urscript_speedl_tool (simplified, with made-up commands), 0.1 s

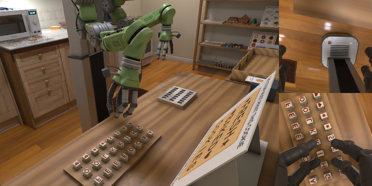R -76 354 556, -28 92 -26, -58 5 81, 22, tips 18 -21 146, 18 17 146, -18 17 146, -18 -17 146. L 158 359 1225, 0 100 0, -46 0 -89, 126, tips 18 74 147, 18 -74 147, -18 -74 147, -18 74 147. Base. Camera 486, -1 46 89, 100 2 0

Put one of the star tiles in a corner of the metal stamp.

right: speedl(in_tool([0.115, -0.033, 0.043, 0.13, 0.14, -0.47]), a=5)
right: rq_move(203)
right: set_thumb([0.000, 0.026, 0.006])
right: set_index([0.000, -0.019, -0.004])
right: set_middle([0.000, -0.019, -0.004])
right: set_ring([0.000, 0.029, -0.004])
left: speedl(in_tool([0.000, 0.000, 0.000, 0.00, 0.00, 0.00]), a=5)
left: rq_move(0)
left: set_thumb([0.000, 0.000, 0.000])
left: set_index([0.000, 0.000, 0.000])
left: set_middle([0.000, 0.000, 0.000])
left: set_ring([0.000, 0.000, 0.000])
set_base([0.000, 0.000, 0.00])
